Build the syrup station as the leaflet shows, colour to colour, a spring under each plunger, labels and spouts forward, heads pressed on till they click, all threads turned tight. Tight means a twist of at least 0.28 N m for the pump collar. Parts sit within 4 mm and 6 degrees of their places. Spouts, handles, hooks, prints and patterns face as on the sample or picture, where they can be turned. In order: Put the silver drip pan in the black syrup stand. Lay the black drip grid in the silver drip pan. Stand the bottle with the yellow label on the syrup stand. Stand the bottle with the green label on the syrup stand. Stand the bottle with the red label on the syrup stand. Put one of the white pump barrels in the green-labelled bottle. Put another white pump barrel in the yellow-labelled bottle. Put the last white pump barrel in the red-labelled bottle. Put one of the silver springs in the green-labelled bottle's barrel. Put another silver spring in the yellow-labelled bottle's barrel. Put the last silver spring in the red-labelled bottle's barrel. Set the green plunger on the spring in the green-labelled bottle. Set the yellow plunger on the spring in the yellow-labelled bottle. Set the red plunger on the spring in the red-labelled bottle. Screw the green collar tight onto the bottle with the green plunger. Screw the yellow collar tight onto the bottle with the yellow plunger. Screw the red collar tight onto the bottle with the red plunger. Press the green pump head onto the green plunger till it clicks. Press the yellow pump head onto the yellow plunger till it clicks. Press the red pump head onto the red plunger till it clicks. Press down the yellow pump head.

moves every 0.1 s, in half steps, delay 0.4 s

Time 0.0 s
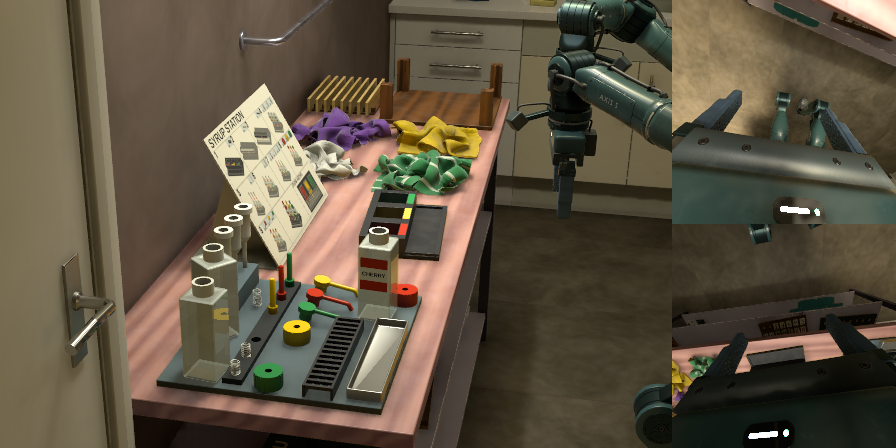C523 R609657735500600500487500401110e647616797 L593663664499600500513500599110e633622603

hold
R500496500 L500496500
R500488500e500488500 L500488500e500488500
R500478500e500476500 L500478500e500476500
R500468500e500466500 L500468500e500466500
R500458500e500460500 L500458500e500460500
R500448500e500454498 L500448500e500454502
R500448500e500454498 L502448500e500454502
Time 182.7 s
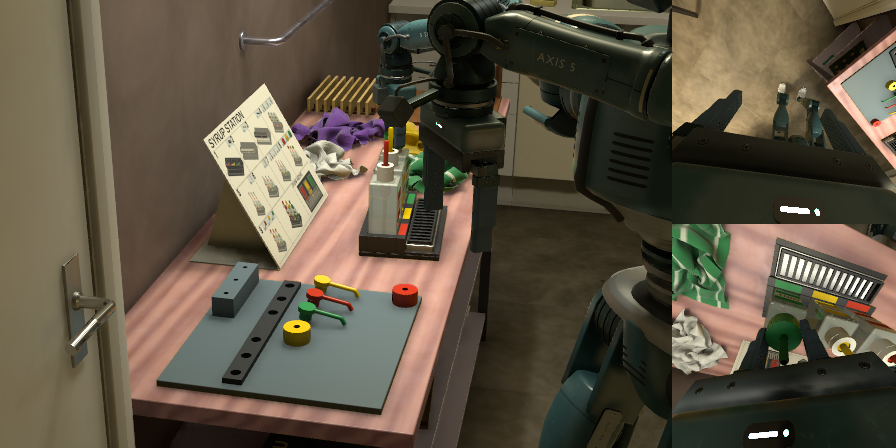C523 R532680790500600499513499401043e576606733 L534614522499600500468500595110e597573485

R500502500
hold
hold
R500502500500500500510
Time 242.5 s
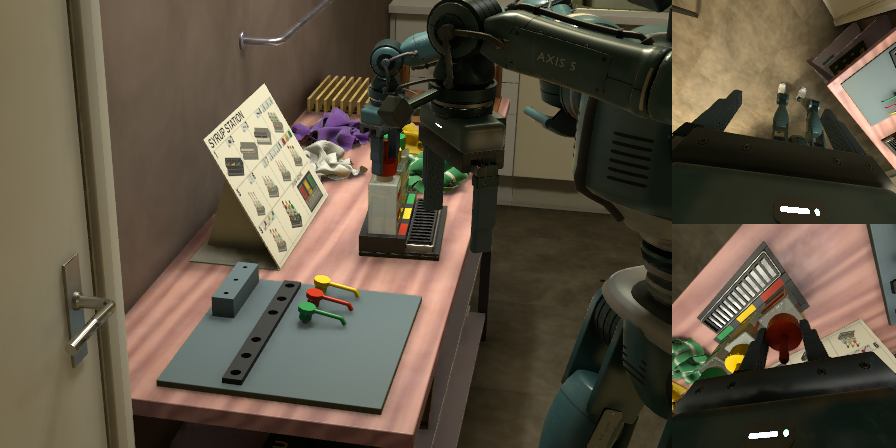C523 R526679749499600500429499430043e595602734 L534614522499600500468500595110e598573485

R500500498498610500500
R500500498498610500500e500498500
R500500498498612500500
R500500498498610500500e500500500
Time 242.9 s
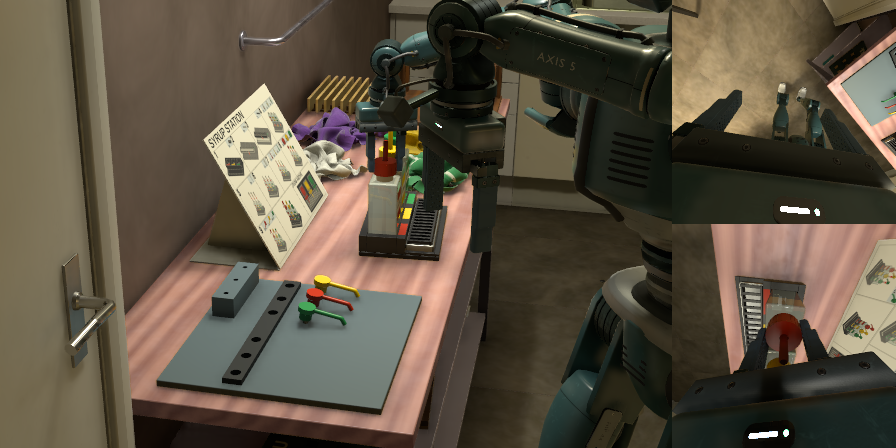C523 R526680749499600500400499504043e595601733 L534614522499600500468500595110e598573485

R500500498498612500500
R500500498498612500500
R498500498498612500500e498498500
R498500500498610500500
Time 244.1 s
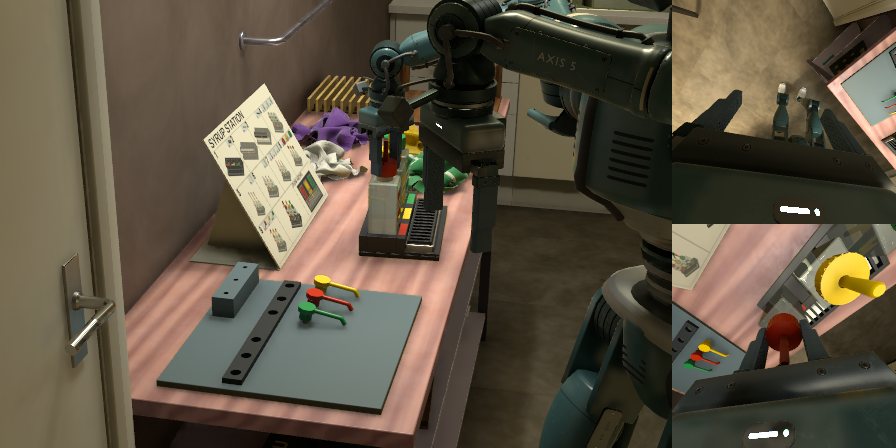C523 R526680749500600500582500558043e594598733 L534614522499600500468500595110e598572485

R500500500500610502500
R500500500500604502500
R500500500500566502500e502500500
hold
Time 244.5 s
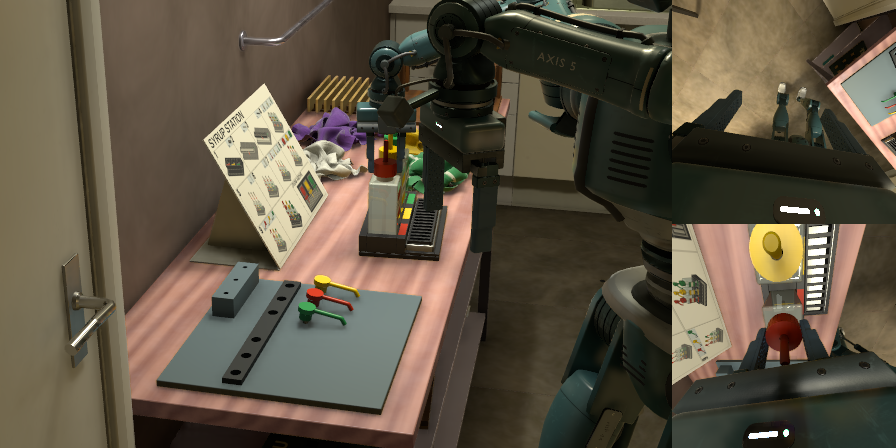C523 R526680749500600500598500479043e593598733 L534614522499600500468500595110e598572485

hold
hold
R498500500500500500510
hold
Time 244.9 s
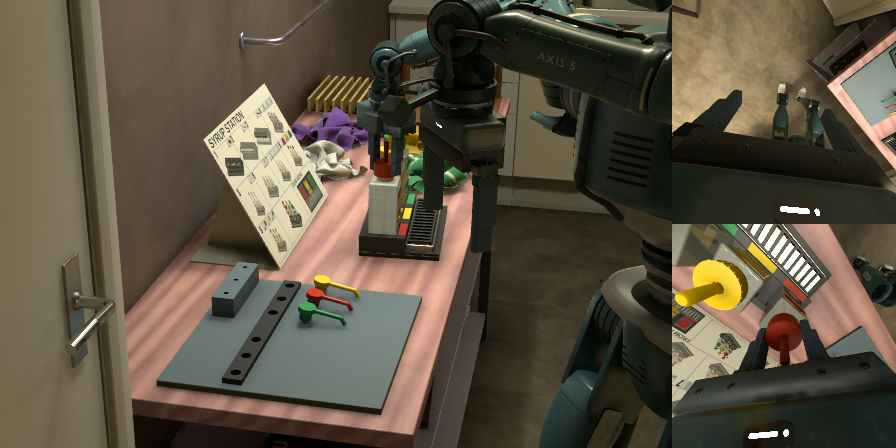C523 R526680749500600499568500427043e593597733 L534614522499600500468500595110e598572485

hold
hold
R502500500500476502500
R502500500500432502500
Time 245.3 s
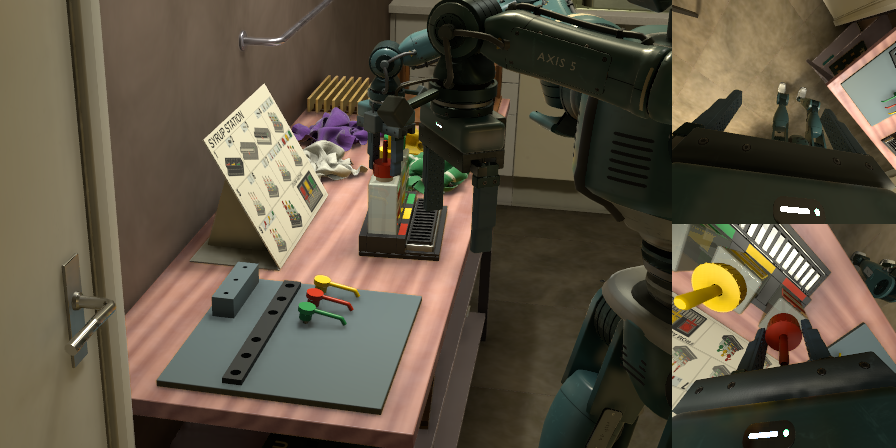C523 R525680749500600499568499427053e593597733 L534614522499600500468500595110e598572485

R500500500500400500500e504506500
R500500500502390500500
R500500500502388500500
R500500502500388500500e504504500
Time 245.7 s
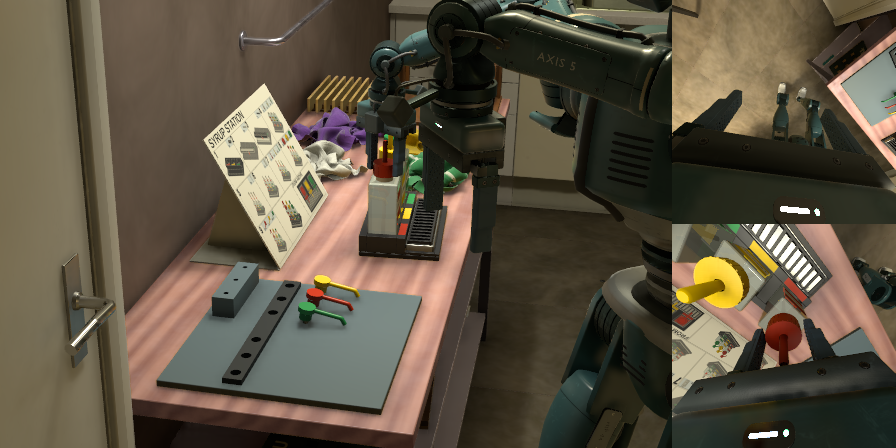C523 R526680749499600499583500444053e593597733 L534614522499600500468500595110e598572485

R498500500500390500500
R500502500500390500500e504506500
R500500500500390500500
R500500500500390502500e506508500
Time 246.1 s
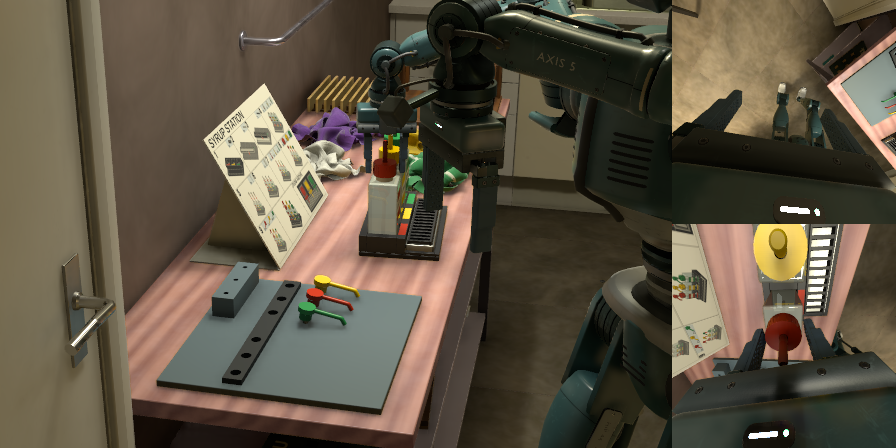C523 R526680749499600499597501524053e594598733 L534613522499600500468500595110e598572485

R500500500500390502500
R500500500500390500500
R500500500502390500500e504504500
R500500500500390500500
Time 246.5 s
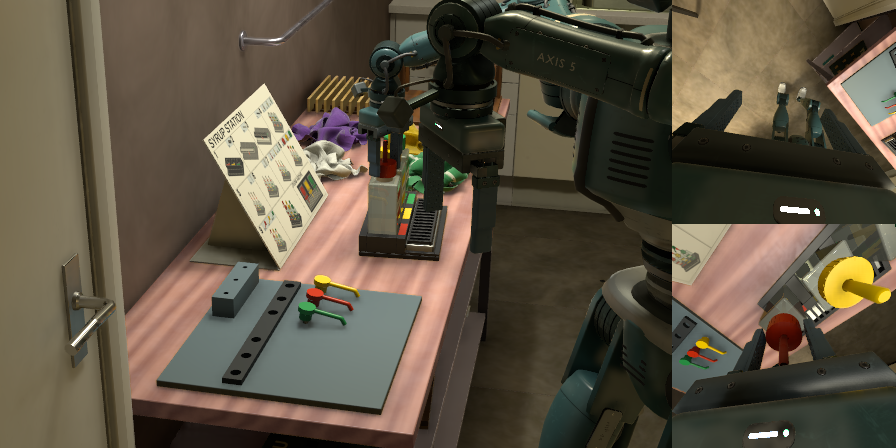C523 R526680749499600499548501588053e594600733 L534614522499600500468500595110e598573485

R500500500500390500500
R500500500500390500500e502506500
R500500500500390502500
R500500502500388502500
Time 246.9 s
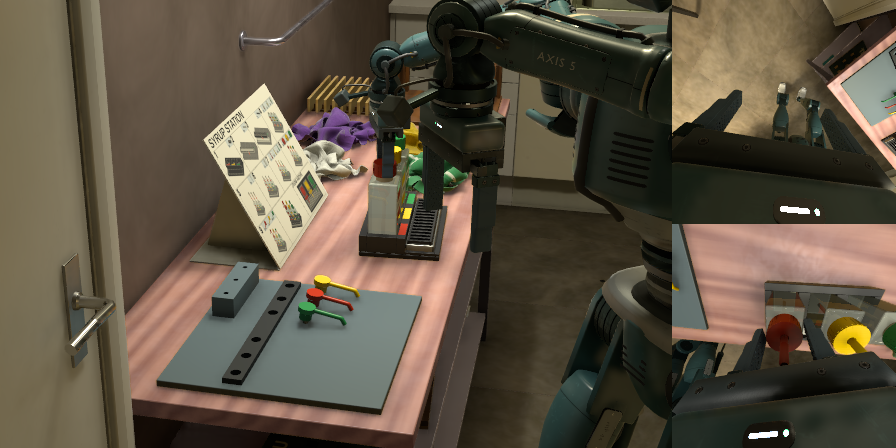C523 R526680749500600499468501595053e594600733 L534613522499600500468500595110e598572485

R500500500502388500500e504506500
R500500500502390500500
R498500500500390500500
R500500500500390500500e502504500
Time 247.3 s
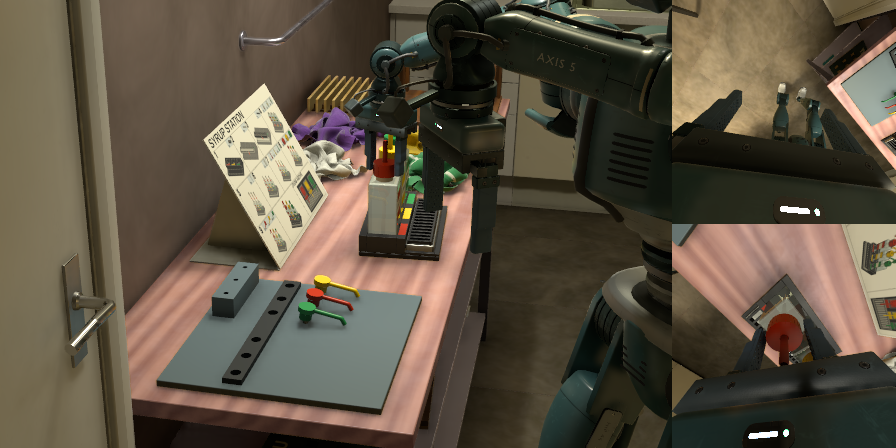C523 R526680749499600499408500540053e595601733 L534614522499600500468500595110e598573485

R500500500500388500500
R500500500500388500500
R500500500500414500500e502504500
R500500500500458500500
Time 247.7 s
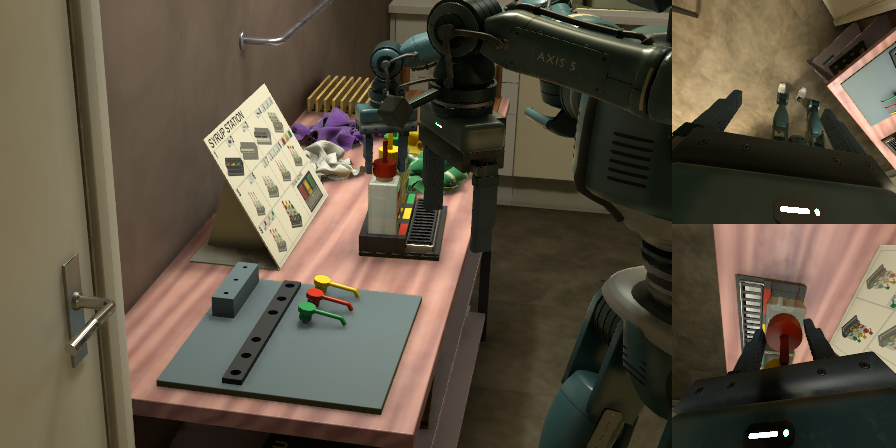C523 R525680749499600499408499460053e595602734 L534614522499600500468500595110e598572485

hold
hold
R500500500500500500489
hold
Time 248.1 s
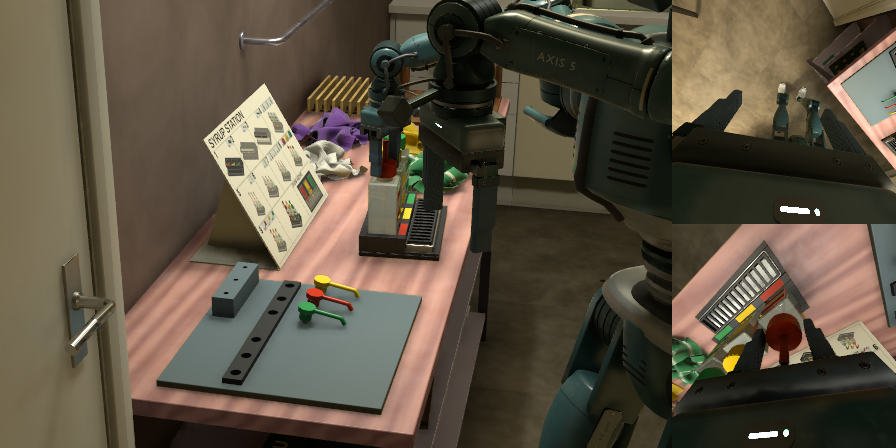C523 R526680749499600499447499415053e595603734 L534614522499600500468500595110e598572485

hold
hold
R500500500500524500492
R500500500500566500500
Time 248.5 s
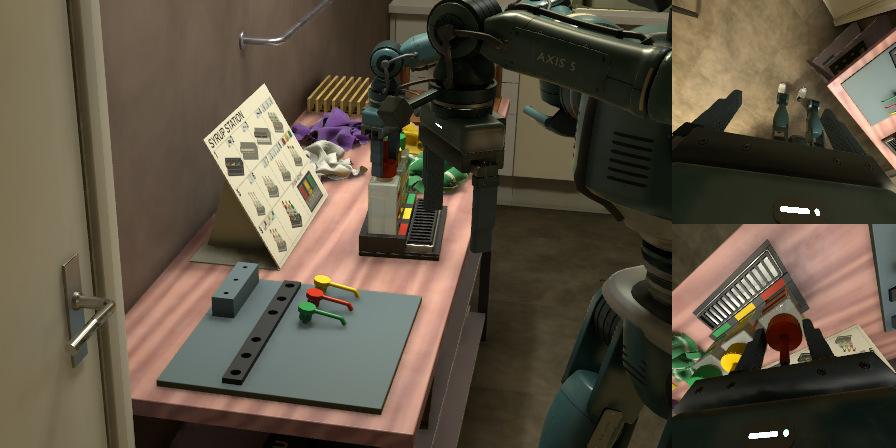C523 R526680749499600499448499415043e595603734 L534614522499600500468500595110e598572485

R500500500500596500500e500498500
R498500498500604500504
R498500498500604500500
R498500500498606500500e500502500
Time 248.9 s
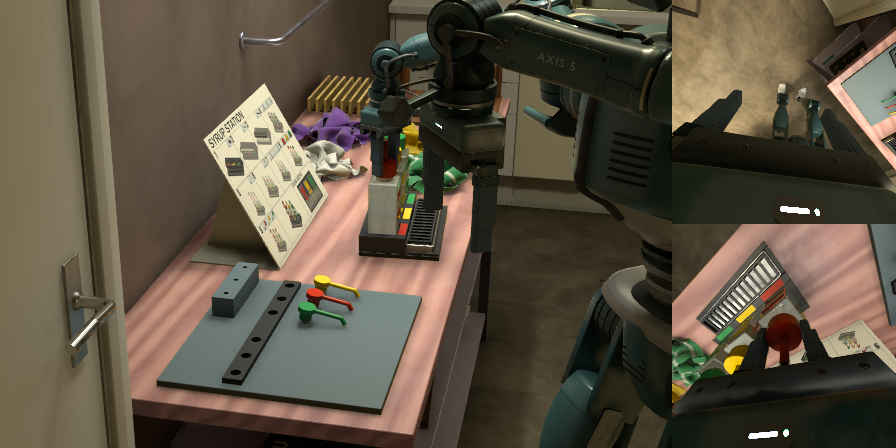C523 R526680749499600499430499429043e595602734 L534614522499600500468500595110e598572485

R500500500498606500500
R500500498498606500500
R500500498500606500500e500498500
R500500498498606500500
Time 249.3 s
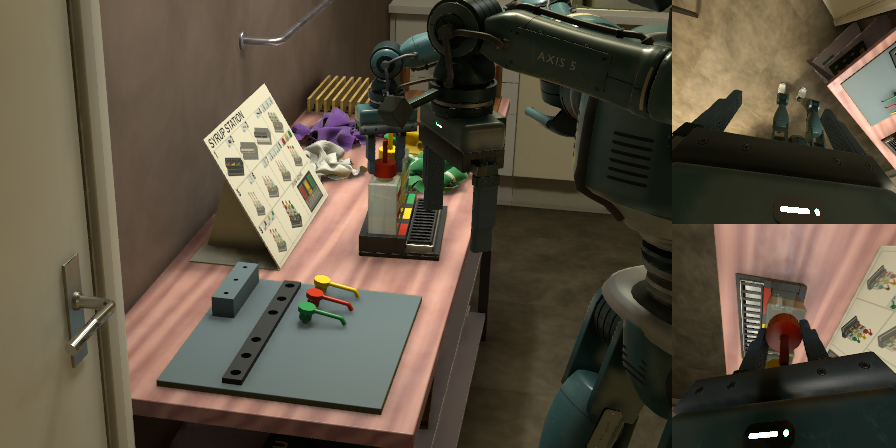C523 R526680749500600500400500499043e595602734 L534614522499600500468500595110e598572485

R500502500498604502500
R500502498498606502500e500498500
R498500498498606500500
R498500498498606500500
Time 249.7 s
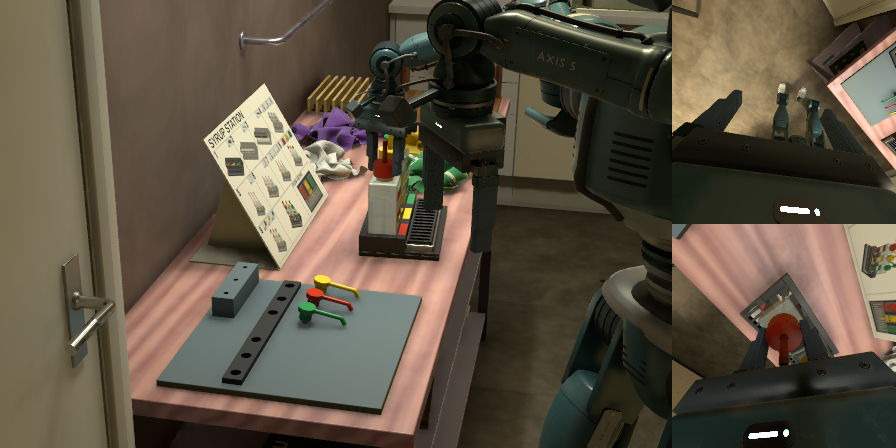C523 R526680749500600500429500570043e594601734 L534614522499600500468500595110e598572485

R500502498498606500500e500500500
R500502498498606502500
R500502498498606502500
R498502500498606500500e498498500
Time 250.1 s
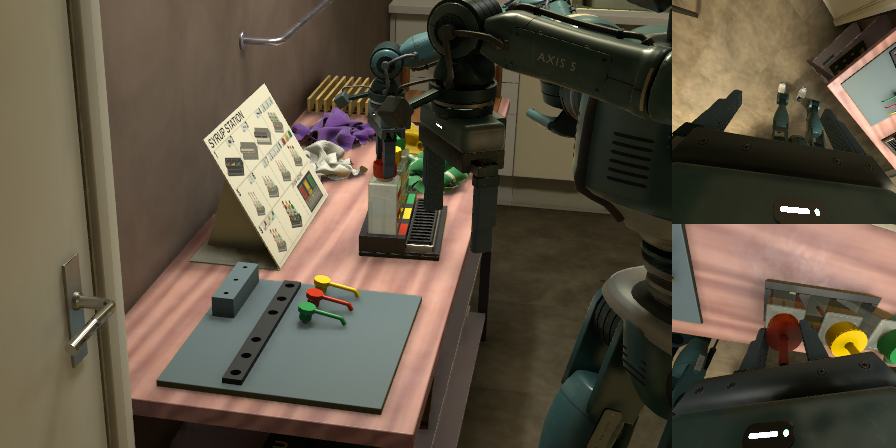C523 R526680749500600500500500600043e594600733 L534614522499600500468500595110e598573485

R498500500498606500500
R498502498498606502500
R500502498498606502500e500500500
R500502498498608502500
